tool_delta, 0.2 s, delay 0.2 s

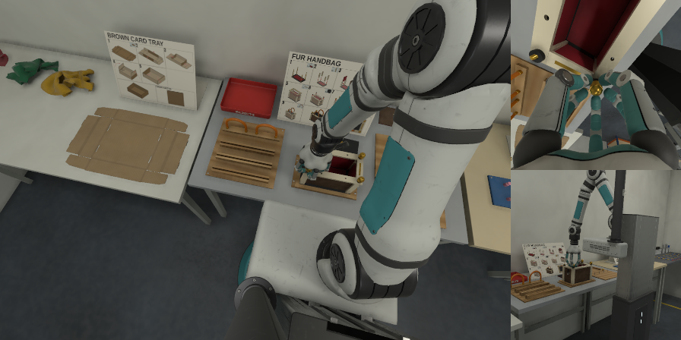R 198 783 342, 1 100 0, -59 0 -81, 28, tips 0 -22 146, 21 -7 146, 13 18 147, -13 18 147, -21 -7 147. Base. Camera 938, 0 92 39, 100 0 0

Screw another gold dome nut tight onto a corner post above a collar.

R500501501500500500489t500507500i495502500m496495500r504495500l506502500
